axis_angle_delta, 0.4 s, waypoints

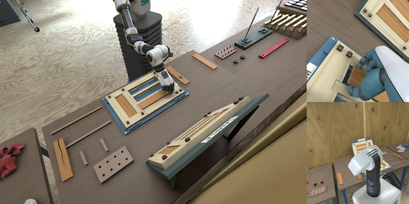R 625 -453 867, -1 0 -100, 96 -27 0, 28, tips 15 16 124, 15 75 125, 6 44 67, -10 42 59, -22 41 53. Base. Camera 987 -973 1560, -42 45 -79, 77 63 -6

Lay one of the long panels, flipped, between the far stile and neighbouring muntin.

position: 0.1 0.7 0.0; gripper: 1.3; thumb: 0.0 0.6 -0.1; index: 0.1 -0.6 -0.1; middle: 0.0 0.0 0.0; ring: 0.0 0.0 0.0; little: 0.1 -0.1 0.1
base: 0.0 0.0 0.0
